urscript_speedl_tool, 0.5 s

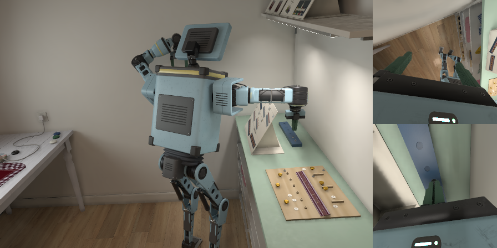R 611 798 1733, -1 100 -1, 100 1 -10, 2. L -89 422 2118, 0 100 0, 81 0 -59, 110. Base. Camera 1670, -4 37 93, 100 10 0

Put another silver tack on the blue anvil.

speedl(in_tool([0.000, 0.000, 0.000, 0.00, 0.00, 0.00]), a=5) # right
rq_move(255) # right
speedl(in_tool([0.000, 0.000, 0.000, 0.00, 0.00, 0.00]), a=5) # left
rq_move(0) # left
set_base([0.003, 0.003, 0.066])
